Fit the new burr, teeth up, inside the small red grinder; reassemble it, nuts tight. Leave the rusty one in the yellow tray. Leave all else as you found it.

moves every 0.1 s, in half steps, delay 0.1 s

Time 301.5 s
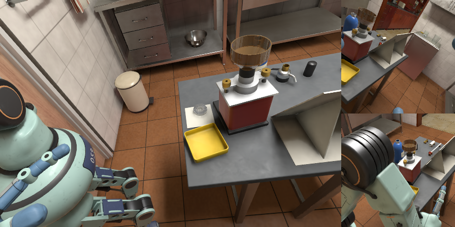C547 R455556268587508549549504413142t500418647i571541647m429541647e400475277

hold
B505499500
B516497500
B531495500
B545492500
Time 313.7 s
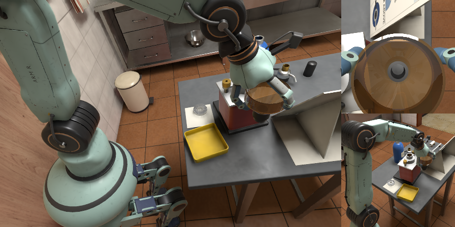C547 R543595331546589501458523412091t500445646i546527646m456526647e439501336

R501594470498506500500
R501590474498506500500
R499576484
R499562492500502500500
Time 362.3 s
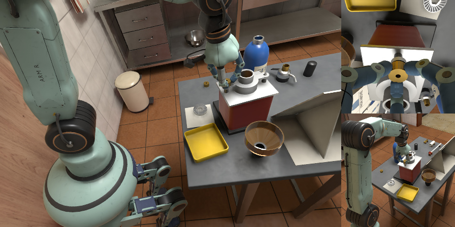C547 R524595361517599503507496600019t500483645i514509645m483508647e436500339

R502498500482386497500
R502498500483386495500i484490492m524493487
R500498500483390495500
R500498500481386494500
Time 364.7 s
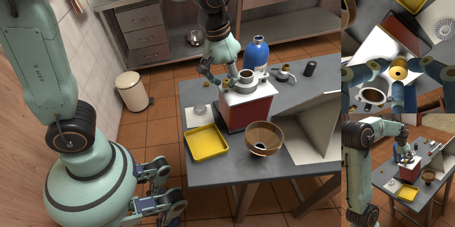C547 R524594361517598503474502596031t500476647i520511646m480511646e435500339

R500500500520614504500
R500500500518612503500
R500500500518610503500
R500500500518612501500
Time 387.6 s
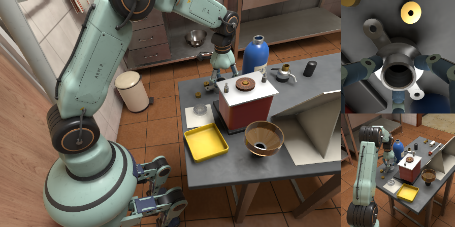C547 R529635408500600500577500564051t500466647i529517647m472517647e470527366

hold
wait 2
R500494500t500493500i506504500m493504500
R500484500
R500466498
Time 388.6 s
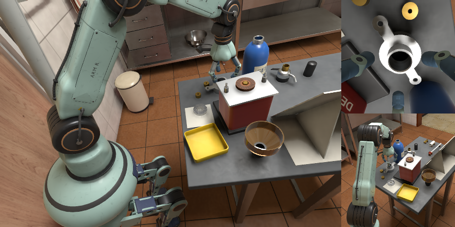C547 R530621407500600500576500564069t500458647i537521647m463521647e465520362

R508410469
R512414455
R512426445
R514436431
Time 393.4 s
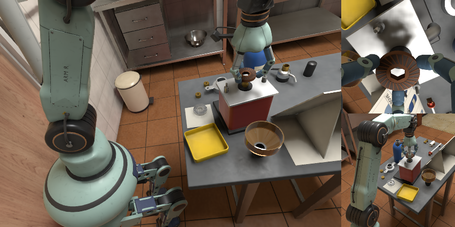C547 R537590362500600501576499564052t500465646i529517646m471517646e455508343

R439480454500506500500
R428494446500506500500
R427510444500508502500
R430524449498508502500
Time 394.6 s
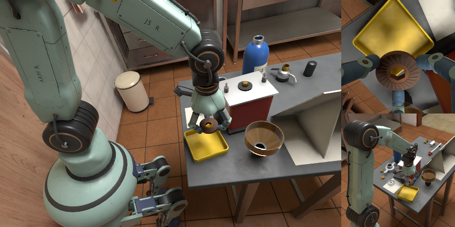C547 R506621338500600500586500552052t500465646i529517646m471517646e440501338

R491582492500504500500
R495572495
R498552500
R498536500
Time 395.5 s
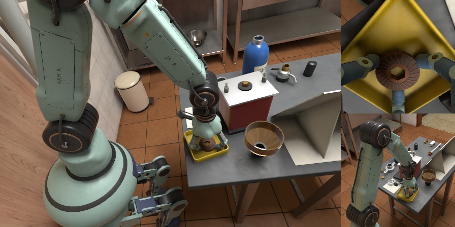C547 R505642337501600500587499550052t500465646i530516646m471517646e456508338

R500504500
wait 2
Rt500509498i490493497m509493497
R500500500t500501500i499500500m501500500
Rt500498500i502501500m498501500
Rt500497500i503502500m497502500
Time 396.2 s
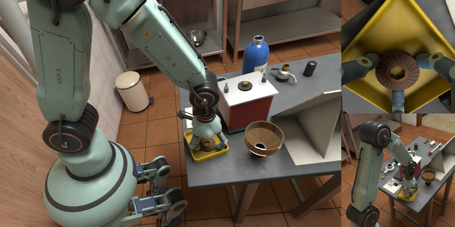C547 R505642337501600500587499550054t500464647i530517646m470517646e456508338

hold
hold
R500492500
R500480500i501501500m499501500
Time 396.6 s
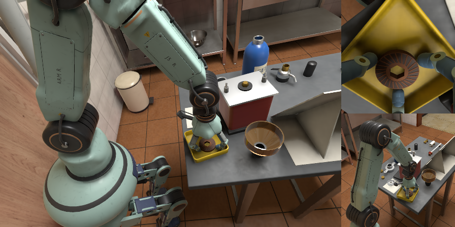C547 R505641337500600500587500550059t500461647i533518646m468518646e455508338

R500460500i501501500m498501500
R500442500
R500426500
R500414500500502500500
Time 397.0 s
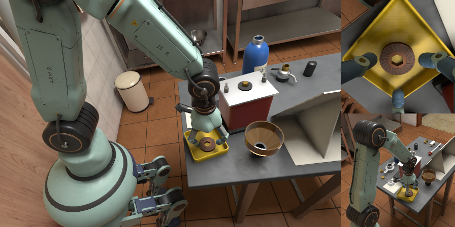C547 R505629337501600500587499550061t500461647i533519646m467519646e446503338

R501410504500504500500
R500408510500508502500m500500501
R500414524500516502500
R498426542500526502500
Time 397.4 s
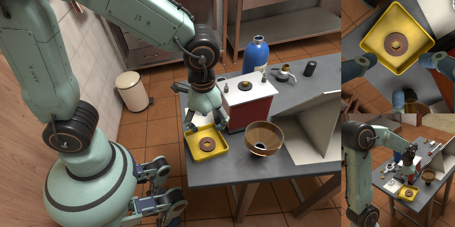C547 R504609339501600500590499544062t500461647i533519646m466520647e432499337

R498444565500534502500
R498456581500540500500
R496466589500542500500
R495474593500542500500
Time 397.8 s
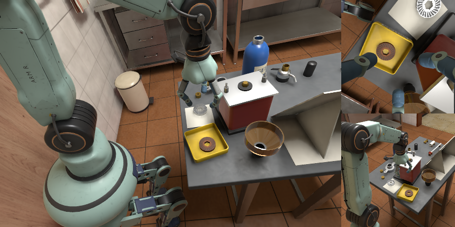C547 R504599356500600500599500516061t500461647i533519646m466519647e428498337

R495488595500542500500
R496502589500540500500
R497528571502534500500
R497552550502526500500
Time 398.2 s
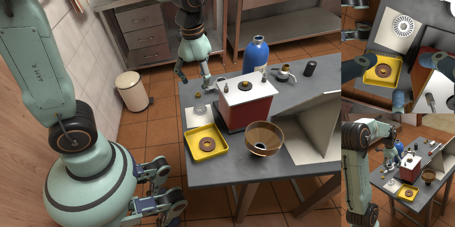C547 R503598373500600499599499490061t500461647i533519646m467519647e431499339

R499576530502516500500
R499592514500508500500
R499598504
R498598500
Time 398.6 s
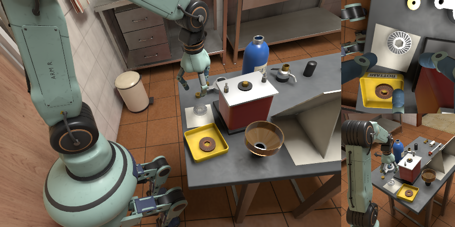C547 R502618379500600499598500479061t500461647i533519646m467519647e443503345

R498588498
R498576498
R498554498
R500532500
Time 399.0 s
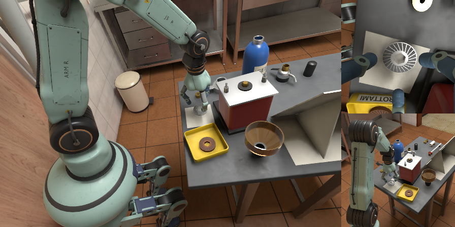C547 R502633379500600499598500479061t500461647i533519646m467519647e450507349

R500514500
hold
hold
R500506500t500497500i503502501m497502500
R500512500502500500500
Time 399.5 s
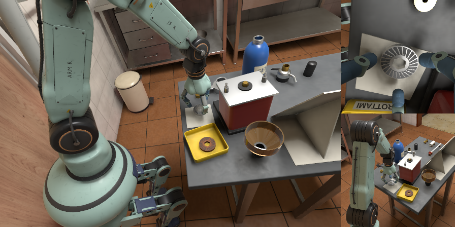C547 R502636379500600500598500479061t500461647i533519646m466519647e453509351

R502520500i503502500
R502526500
R502522502
R500514502
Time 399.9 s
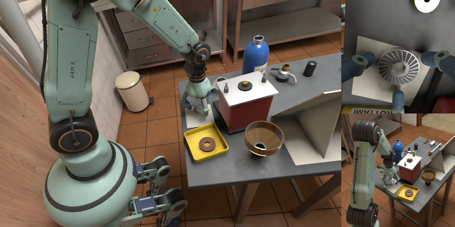C547 R502640379500600500598500479068t500458647i536521647m464521647e455511352

hold
hold
hold
Rt500505500i496498500m504497500
hold
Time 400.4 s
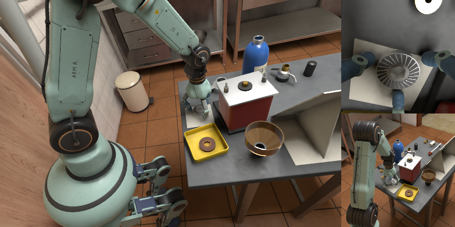C547 R503642379500600500598500479068t500458647i537521646m464521647e456511353

Rt500506500
Rt500506500i496498500m504497500
Rt500506500i496498500m504497500
Rt500506500m504497500
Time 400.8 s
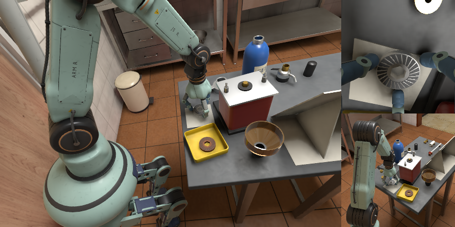C547 R503642379500600500598500479058t500466647i533520646m467519647e456511353

Rt500506500i496498501m505497500
Rt500502499i499499500m502499500
Rt500508497i490494497m511494497
Rt500515494i481489493m519489493
Rt500520492i476486490m525486489
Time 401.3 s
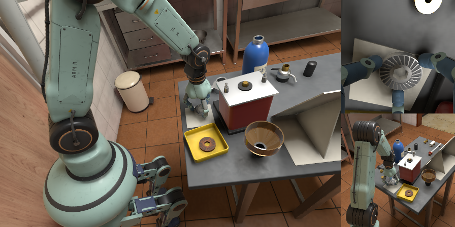C547 R503642379500600500598500479054t500469647i532519646m468519647e456511353

R500504500m524486490
Rt500518493
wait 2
R498498500
R498490500
R500474500
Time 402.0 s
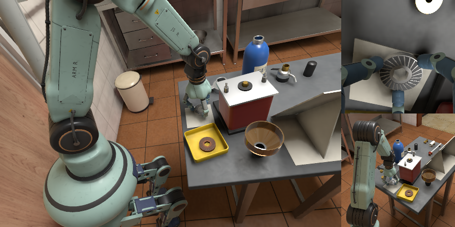C547 R502641379500600500598500479051t500470646i531518646m469518646e456511352

R502456500
R500436500
R500422500
R502408500
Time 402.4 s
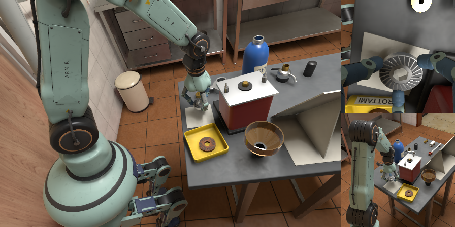C547 R502628379500600500598500479051t500470646i531518646m469518646e448506348

R502404500
R502404500500498500500
R506404499500494500500
R515406495500480502500
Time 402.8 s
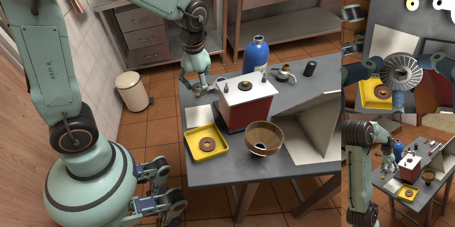C547 R503607379500600501598500481051t500470646i531518646m469518646e438501342

R526412489500466502500
R544428480500452500500
R562444473500440500500
R575464467500432500500
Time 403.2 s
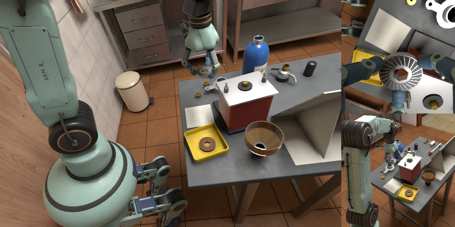C547 R512590375500600500599500516051t500470646i531518646m469518646e437501341

R582480462502428500500
R584492460502430500500
R586502461500432500500i476488491
R571518468500444500500
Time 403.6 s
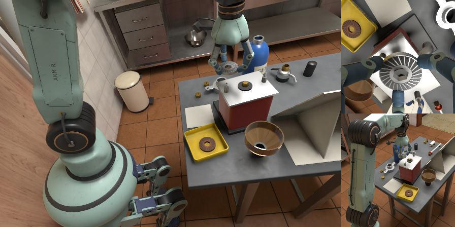C547 R531588366499600501577500564051t500470646i531518646m469518646e450506343

R553530475500456498500
R533536484500472498500
R514536492500488498500
R504528499
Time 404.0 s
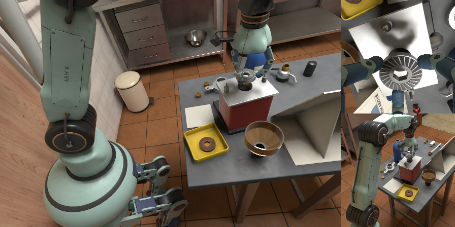C547 R539595362499600501560500580051t500470646i530518646m469518646e458510344

R500514500
R500506500498500500500
hold
hold
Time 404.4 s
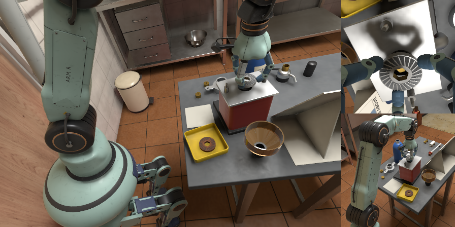C547 R539597362500600500560500580051t500470646i530518646m469518646e459511344

hold
R498500500
R498504502
R498508502
R498512500502498498500
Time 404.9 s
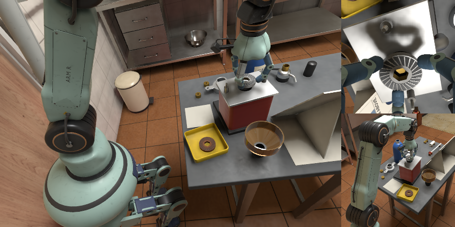C547 R539598363499600500560501580051t500470646i530518646m469518646e459511344

R500514500
R500514500500500500500
R500512500m524488490
R500506500
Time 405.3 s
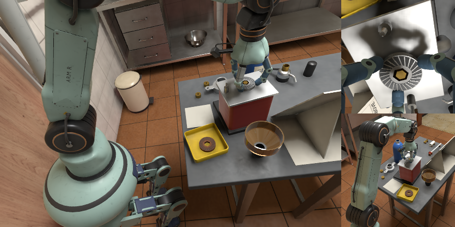C547 R539601363500600500560500580051t500470646i530518646m469518646e459511344

R500502500
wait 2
R500500500t500513496i482491494m519490494
Rt500505499i494497499m507497499
R500500500t500499500i501500500m499500500
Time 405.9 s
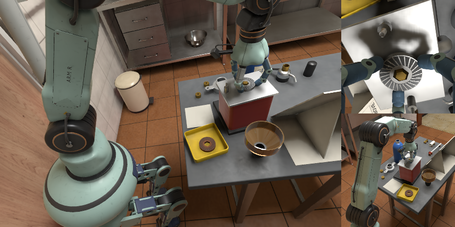C547 R539601363500600500560500580052t500470646i531518646m469518646e459511344

Rt500497500i503501500m497501500
R500500500t500495500i504502500m496502500
Rt500490500i505503500m495503500
Rt500492500i503502500
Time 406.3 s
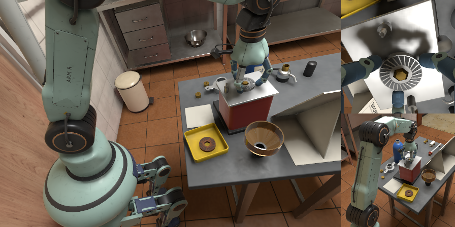C547 R539601363500600500560500580058t500467646i534520646m466519646e459511344

Rt500495500i500500501m500500501
Ri499499500m501499500
hold
hold
R500492500
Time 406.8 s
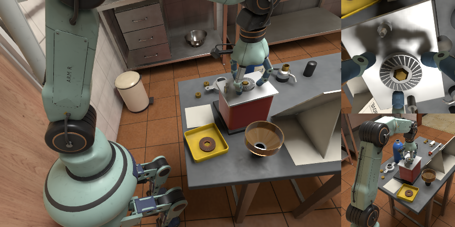C547 R539601363500600500560500580066t500459647i535521646m464520647e459511344

R500484500
R500468502
R499454506500502500500
R496450522
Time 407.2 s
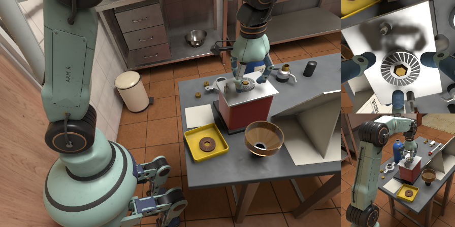C547 R538596363500600500560500580065t500459647i535520646m465520646e457510344

R493454539500504500500
R489472563500506500500
R485494581500508500500
R484516591500508500500
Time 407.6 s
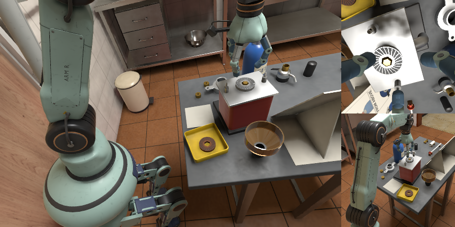C547 R537588371500600500562499578065t500459647i535520646m465520646e456509346

R483530592500508500500
R484544589500510500500
R483554580500510500500
R485564570500508500500
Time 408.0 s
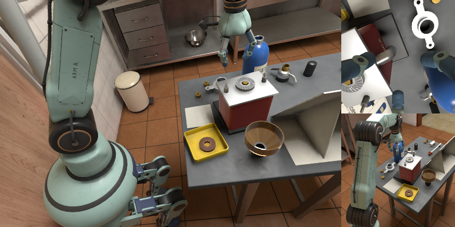C547 R533594391500600500568500574065t500459647i535520646m465520646e458512353

R488574557500508500500
R493586541502510500500
R495592530502510500500
R494586523500508500500
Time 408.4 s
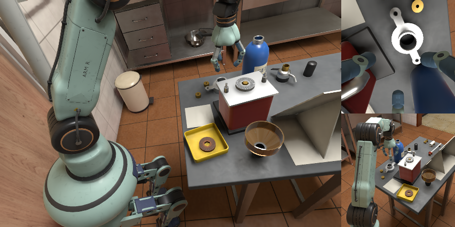C547 R531611404500600500573500569065t500459647i535520646m465520646e463518360

R496574520500506498500
R498552512502504498500
R497532506
R499514504500502500500
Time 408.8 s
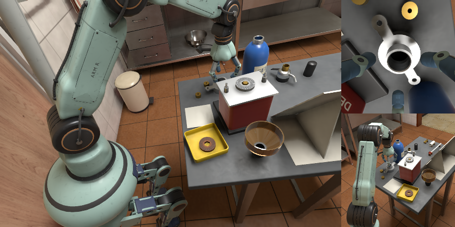C547 R530627408500600500576500565065t500459647i535520646m465520646e467524364

R500504502
hold
hold
R500504500t500505500i496498500m504498500
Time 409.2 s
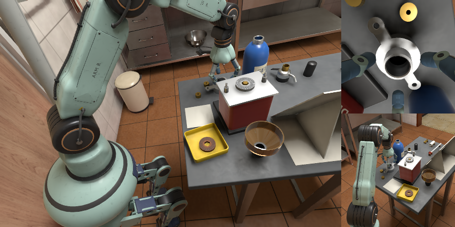C547 R529629408500600500576500564065t500459647i535520646m465520646e468525365

R500510500500498500500t500505499i495497499m506497499
R500518498t500504500i497498500m504498500
R500524498t500505499i493496499m507496499
R500522500t500512497i486492496m514492496
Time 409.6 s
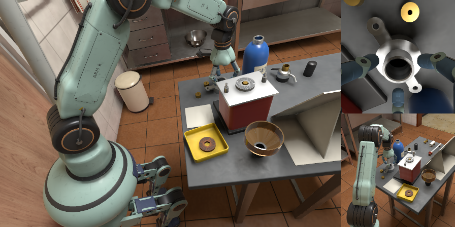C547 R530632408500600500576500565055t500465646i531518646m470518646e469526366

R500514500t500499501i501500501m499501501
R500506500t500496501
Rt500493502i508504502m491505502
Ri504502501m496502501
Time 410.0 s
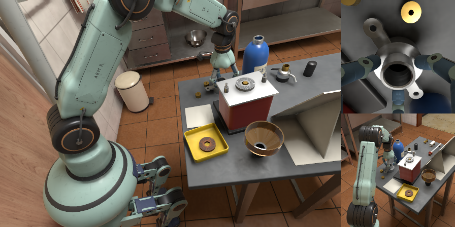C547 R530634408500600500576500565054t500465646i531517647m470518647e469527366

Rt500499500i501501500
Rt500505500i496498500m504497500
Rm505497500
Rt500505500i495498500m505497500
Rt500505500i496498500m505497500
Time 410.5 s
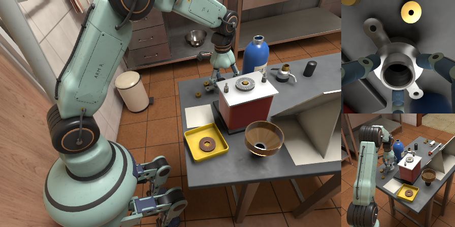C547 R530634408500600500576500565051t500467647i529517647m471517647e469527366

Rt500505500i496498500m505497500
Rt500505500i496497500m505497500
Rt500500499i496497500m505497500
Rt500504498i495497498m505497498
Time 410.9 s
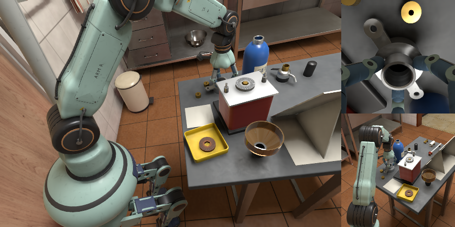C547 R530634408500600500576500565041t500471646i525514647m477513647e469527366

Rt500512495i486492493m514492493
Rt500520492i478487488m522488487
Rt500521491i476486487m524487486
Rt500520492m523487488
hold
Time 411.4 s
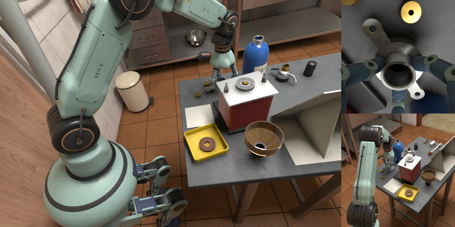C547 R530634408500600500576500565037t500473646i524514646m478513646e469527366

hold
R500494500
R500484500
R500466498
R501448496
R501426492
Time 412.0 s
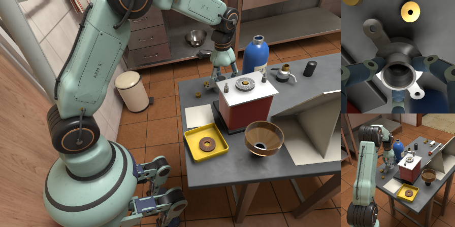C547 R530629408500600500576500565037t500473646i524514646m478513646e467524364

R502410490
R502398488
R504394487
R506398481
